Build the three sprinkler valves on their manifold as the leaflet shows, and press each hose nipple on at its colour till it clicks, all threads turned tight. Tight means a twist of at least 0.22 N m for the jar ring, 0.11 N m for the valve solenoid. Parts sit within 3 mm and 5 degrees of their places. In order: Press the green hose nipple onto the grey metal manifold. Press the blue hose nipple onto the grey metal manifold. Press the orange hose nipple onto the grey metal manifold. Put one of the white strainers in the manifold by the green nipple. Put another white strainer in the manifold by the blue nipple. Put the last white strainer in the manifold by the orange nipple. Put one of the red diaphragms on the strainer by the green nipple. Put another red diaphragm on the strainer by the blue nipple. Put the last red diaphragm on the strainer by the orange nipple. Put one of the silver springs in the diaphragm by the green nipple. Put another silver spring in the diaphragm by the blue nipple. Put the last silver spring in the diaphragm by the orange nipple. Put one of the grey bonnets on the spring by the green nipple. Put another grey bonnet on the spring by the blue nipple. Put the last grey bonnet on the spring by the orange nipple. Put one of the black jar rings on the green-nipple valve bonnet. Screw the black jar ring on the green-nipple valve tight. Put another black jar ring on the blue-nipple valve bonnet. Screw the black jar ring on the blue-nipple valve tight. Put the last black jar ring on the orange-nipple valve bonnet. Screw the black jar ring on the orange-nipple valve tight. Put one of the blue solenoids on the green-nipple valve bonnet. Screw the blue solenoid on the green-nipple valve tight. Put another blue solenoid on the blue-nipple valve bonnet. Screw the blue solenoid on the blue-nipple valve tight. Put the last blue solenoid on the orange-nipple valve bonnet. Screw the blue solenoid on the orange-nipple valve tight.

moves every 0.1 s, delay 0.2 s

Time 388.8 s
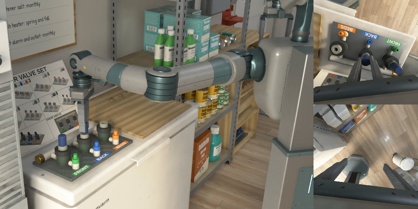C523 R650636767500600500598500522128e732590763 L437685612500600500475500403027e507619563

hold
hold
L503500500500500500511
L503499500500496500500
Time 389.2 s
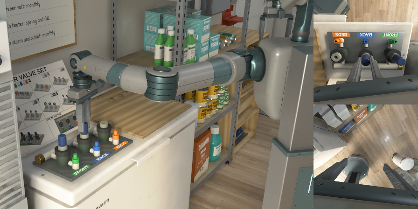C523 R650636767500600500598500522128e732590763 L437685612500600500458500409027e507619563

L503498500500477500500e500502500
L502497499500456500500
L501498499500442500500
L501499499500437500500
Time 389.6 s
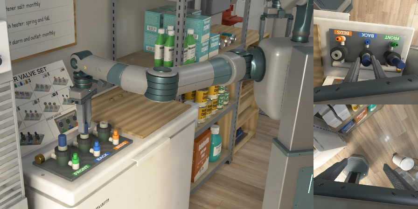C523 R650636767500600500598500522128e732590763 L438685612500600500474500404038e507619563

L501499500500435500500e499499501
L501499500500435501500
L501499499500435501500
L501499499500436500500
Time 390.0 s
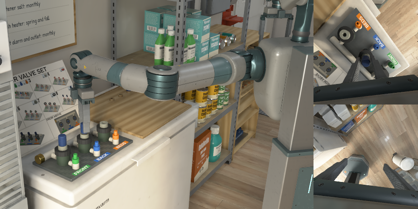C523 R650636767500600500598500522128e732590763 L438685612500600500559500419038e507618563

L502499499500436500500e498497502
L501499500500435500500
L501499499500435500500
L501498499500435500500
